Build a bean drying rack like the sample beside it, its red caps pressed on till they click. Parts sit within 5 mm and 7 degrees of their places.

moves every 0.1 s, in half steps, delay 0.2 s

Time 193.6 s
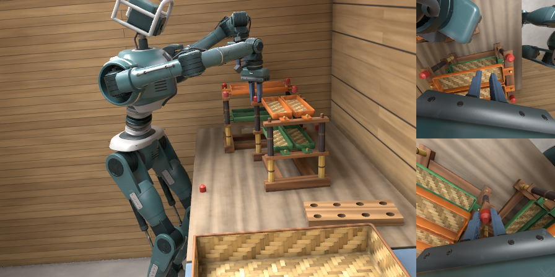C519 R541603675500600499425501567023e483553629 L530577707500600500409500542018e523535780

R501514497
R501504497
R500496500
R500490500
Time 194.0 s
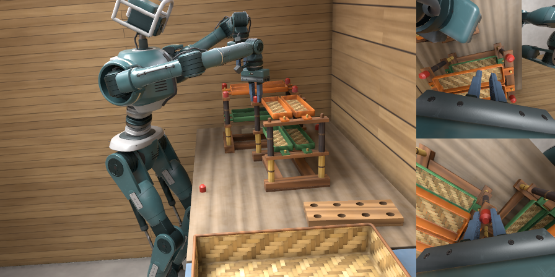C519 R541603675500600499425501567022e482553629 L531577706500600500409500542018e523535780

R500486500
R500490500
hold
R500498500
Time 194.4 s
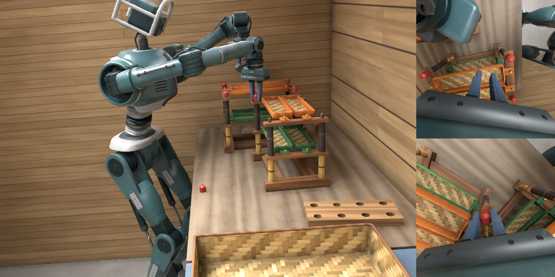C519 R542601675500600499426501567022e482552630 L531577706500600500409500542018e523535780

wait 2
R500504500
R500508500
R500510500
R500510500
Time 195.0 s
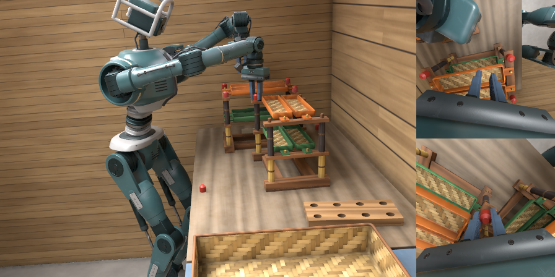C519 R542601675500600499426501567022e482552630 L531577706500600500409500542018e523535780

hold
hold
R500502500500500500515
hold
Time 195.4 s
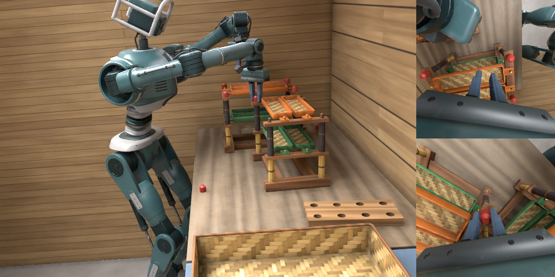C519 R542603675500600499426501567022e483553630 L531577706500600500409500542018e523535780

hold
hold
R500498500
R500486500
